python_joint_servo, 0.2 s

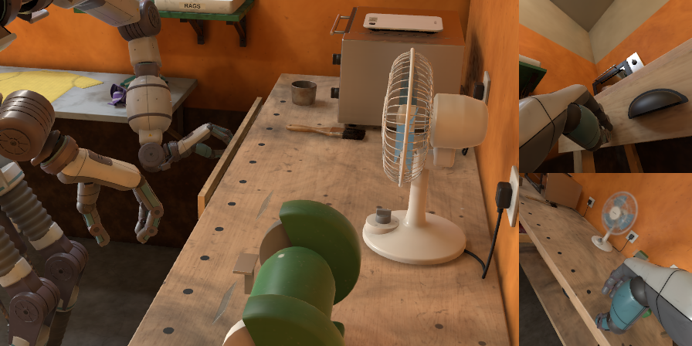R joints 109 103 -95 113 103 -41 -23, 531 -567 1003, 8 4 -100, 90 42 9, 43, tips 21 26 153, 30 90 155, 6 90 155. L joints 48 65 -99 100 -65 -102 157, 487 486 714, 88 23 -41, -31 -36 -88, 0, tips 20 -48 152, 30 -63 154, 6 -63 154. Torso joints 477. Base. Camera 956 -1598 1614, -16 89 -42, 98 18 1
right.servo_j([1.898, 1.806, -1.658, 1.980, 1.791, -0.716, -0.400])
right.gripper.move(0.043)
right.move_thumb(0.021, 0.026, 0.153)
right.move_index(0.030, 0.090, 0.155)
right.move_middle(0.006, 0.090, 0.155)
left.servo_j([0.833, 1.143, -1.723, 1.749, -1.137, -1.782, 2.739])
left.gripper.move(0.000)
left.move_thumb(0.020, -0.048, 0.152)
left.move_index(0.030, -0.063, 0.154)
left.move_middle(0.006, -0.063, 0.154)
torso.move(0.477)
base.move(0.000, 0.000, 0.000)

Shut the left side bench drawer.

right.servo_j([1.898, 1.805, -1.658, 1.979, 1.791, -0.716, -0.399])
right.gripper.move(0.044)
right.move_thumb(0.021, 0.027, 0.153)
left.servo_j([0.841, 1.118, -1.706, 1.709, -1.146, -1.781, 2.740])
left.move_thumb(0.021, -0.051, 0.152)
left.move_index(0.031, -0.064, 0.155)
left.move_middle(0.006, -0.062, 0.154)
